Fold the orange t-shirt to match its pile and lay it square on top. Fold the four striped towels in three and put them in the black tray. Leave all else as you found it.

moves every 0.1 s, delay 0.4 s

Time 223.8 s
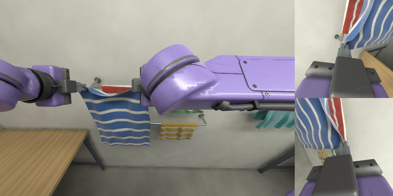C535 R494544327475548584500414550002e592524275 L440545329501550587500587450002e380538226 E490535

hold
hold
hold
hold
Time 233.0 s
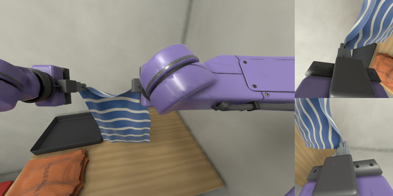C535 R494544327475548584500414550002e592524275 L440545329501550587500587450002e380538226 E490535

hold
hold
hold
hold
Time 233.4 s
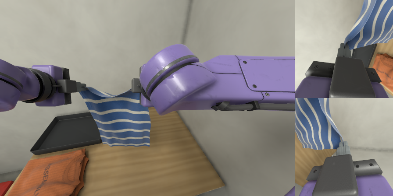C535 R494544327475548584500414550002e592524275 L440545329501550587500587450002e380538226 E490535

hold
hold
hold
hold
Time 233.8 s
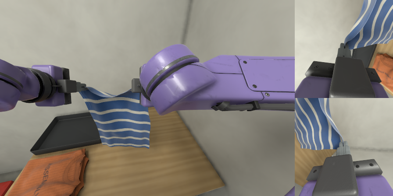C535 R494544327475548584500414550002e592524275 L440545329501550587500587450002e380538226 E490535

hold
hold
hold
hold
